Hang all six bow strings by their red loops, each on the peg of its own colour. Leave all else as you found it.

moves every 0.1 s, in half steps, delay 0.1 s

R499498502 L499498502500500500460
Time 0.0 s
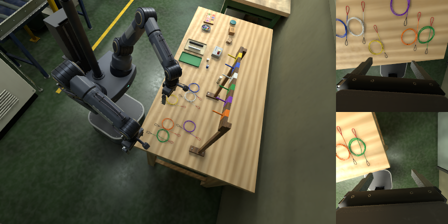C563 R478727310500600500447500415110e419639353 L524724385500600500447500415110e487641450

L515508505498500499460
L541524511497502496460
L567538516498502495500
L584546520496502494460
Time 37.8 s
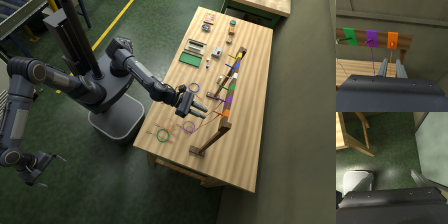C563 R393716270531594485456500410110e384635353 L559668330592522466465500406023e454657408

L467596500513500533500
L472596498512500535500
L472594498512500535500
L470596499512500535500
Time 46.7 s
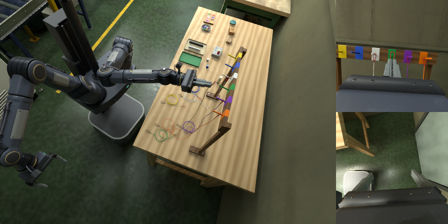C563 R394716270531594485456500410110e384635353 L569659364591476467466500406001e439688392

hold
hold
hold
hold
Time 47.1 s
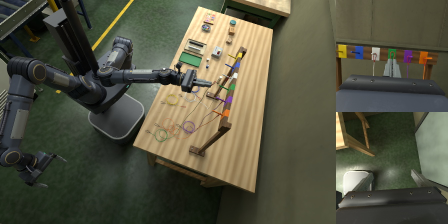C563 R394716270531594485456500410110e384635353 L569659365591476467466500406001e439689392

hold
hold
hold
hold
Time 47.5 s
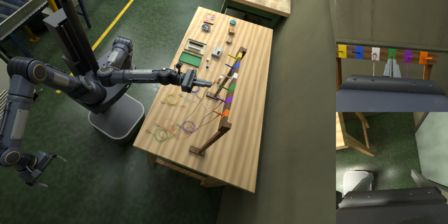C563 R394716270531594485456500410110e384635353 L569659365591476467466500406001e439689392

hold
hold
hold
hold
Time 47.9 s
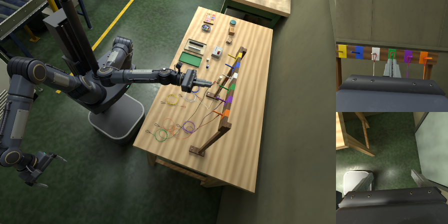C563 R394716270531594485456500410110e384635353 L569659365591476467466500406001e439689392

hold
hold
hold
hold
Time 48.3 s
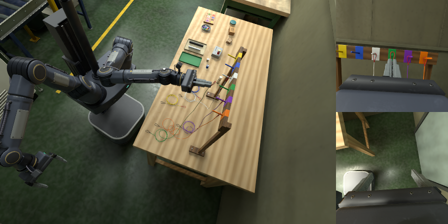C563 R394716270531594485456500410110e384635353 L569659365591476467466500406001e439689392

hold
hold
L514500498
L528500491
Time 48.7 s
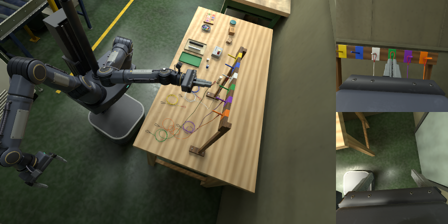C563 R394716270531594485456500410110e384635353 L569659364591476467466500406001e439689392

L534502489
L531504490
L530504492
L535506492
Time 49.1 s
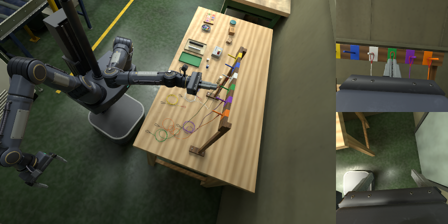C563 R394716270531594485456500410110e384635353 L577660361591476467466500406001e448690391

L530508492
L523510493500500500517
L512506499
hold
